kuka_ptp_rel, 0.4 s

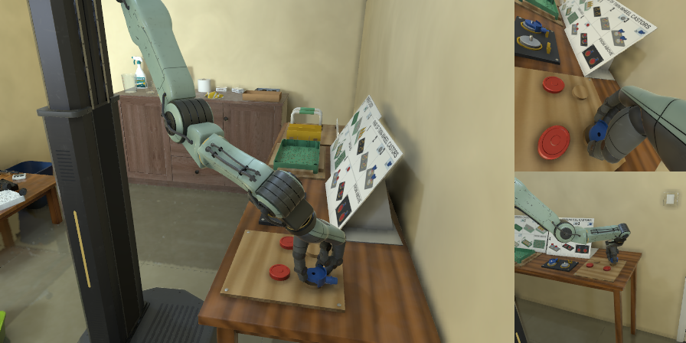R joints 45 33 52 37 -84 -90, 575 -324 843, 0 0 -100, 76 65 0, 41, tips 19 25 149, 31 83 150, 8 86 150, -14 48 78. Torso joints 745. Base. Camera 515 -1022 1363, -10 92 -38, 99 11 1

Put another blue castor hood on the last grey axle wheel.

PTP_REL {A1 -1.54, A2 -5.89, A3 17.03, A4 -0.33, A5 -7.98, A6 7.92}
GRIP(24.9)
SET_thumb({thumb_x 0.2, thumb_y 2.5, thumb_z -0.1})
SET_index({index_x -0.4, index_y -2.1, index_z -0.6})
SET_middle({middle_x 0.2, middle_y -2.4, middle_z -0.1})
SET_ring({ring_x 0.0, ring_y 0.0, ring_z -3.1})
